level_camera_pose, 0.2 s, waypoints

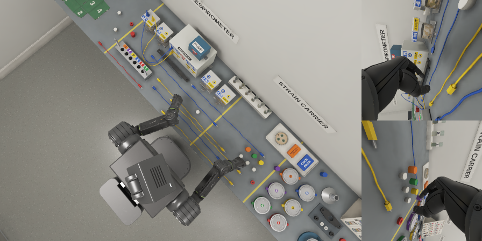R 377 1326 -105, 54 69 -48, 64 4 77, 13, tips 12 21 104, 12 57 105, 5 36 63, -8 34 56, -18 33 50. L -37 1345 337, -33 75 57, -73 17 -66, 12, tips 13 -22 104, 13 -57 105, 5 -36 62, -9 -34 55, -18 -33 50. Base. Camera 1428, 0 99 14, 100 0 0
R594832224554569452564504577013t500500500i500500500m500500500r500500500l500500500 L491836334467575557427517434012t500500500i500500500m500500500r500500500l500500500 B500500500

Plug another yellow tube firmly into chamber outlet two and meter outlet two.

R596843216551568446572501569012r500500499 L487843333451568555427502432012l501500499
